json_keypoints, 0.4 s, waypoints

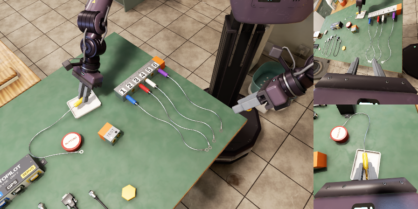R 313 -659 42, 43 -33 -84, -61 -80 0, 14. L 443 -133 210, 0 -69 -73, -74 49 -46, 40. Camera 809 -318 757, -55 -7 -83, -6 100 -4
{"right": {"points": [261.4, -619.0, 143.1, 323.5, -644.9, 42.3, 302.7, -672.3, 42.4]}, "left": {"points": [443.0, -50.2, 297.0, 420.4, -118.0, 195.9, 465.0, -147.6, 223.8]}}

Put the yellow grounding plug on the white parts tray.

{"right": {"points": [260.9, -618.9, 122.3, 319.0, -650.5, 21.7, 306.7, -666.8, 21.7]}, "left": {"points": [442.7, -50.0, 297.8, 420.1, -117.7, 196.7, 464.7, -147.3, 224.6]}}
